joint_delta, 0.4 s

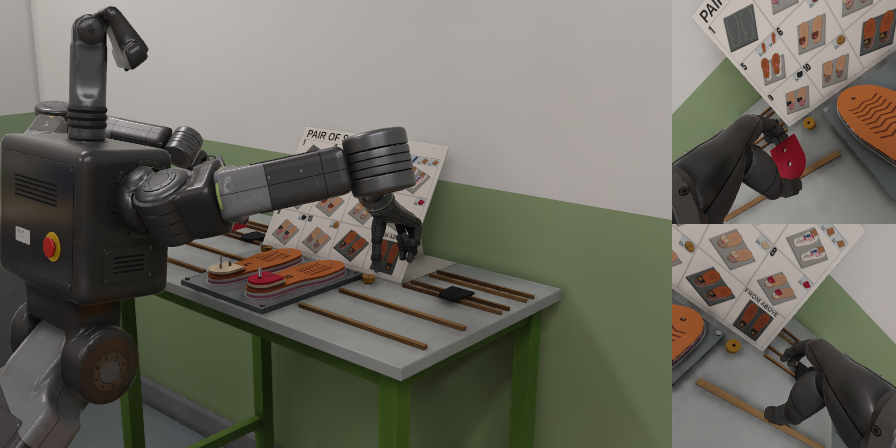R joints 123 56 -123 112 65 -55 65, 530 -258 82, 0 -1 -100, 100 1 0, 72, tips 15 3 124, 24 90 125, 6 91 125, -10 40 66, -21 39 60. L joints 110 56 -107 119 58 -66 72, 502 216 75, 0 0 -100, -100 0 0, 59, tips 15 -9 125, 24 -83 125, 7 -82 125, -10 -42 56, -22 -42 51. Torso joints 218. Base. Camera -690 -1274 582, 70 67 -26, 69 -72 -1

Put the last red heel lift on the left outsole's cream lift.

R439503528304596580297499t500500500i500501500m500500500r500500500l500500500 L507408523623490380680485t501485499i500507500m500508499r500500500l500500500
